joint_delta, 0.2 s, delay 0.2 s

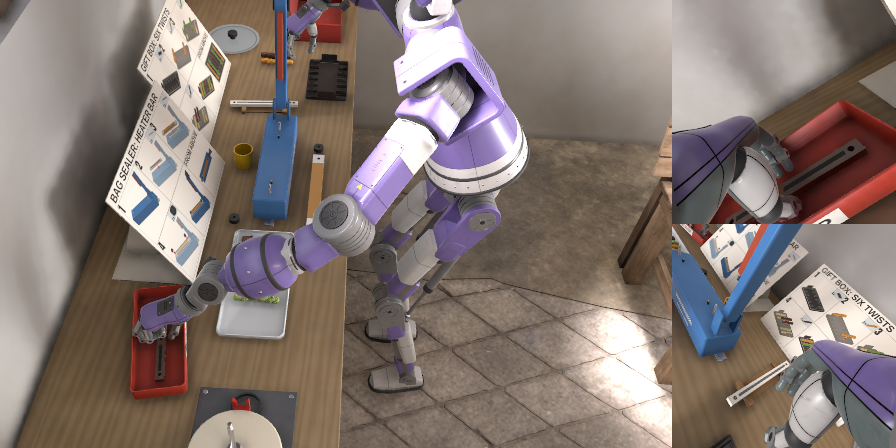R joints -18 50 42 110 81 -67 -36, 318 -452 918, 0 0 -100, 91 42 0, 44, tips 15 17 124, 24 74 126, 6 77 125, -10 40 66. L joints 69 45 -73 48 56 -18 27, 614 422 783, 14 2 -99, -98 -13 -14, 30, tips 15 -23 124, 24 -68 125, 6 -68 125, -10 -42 59. Torso joints 483. Base. Camera 305 1246 2032, -5 -68 -74, -100 3 4

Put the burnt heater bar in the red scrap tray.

R500500500500500500500492t500507500i499496500m500493500r500500500 L500500500499501500499502t500500500i500497500m500498500r500502506 B500500500
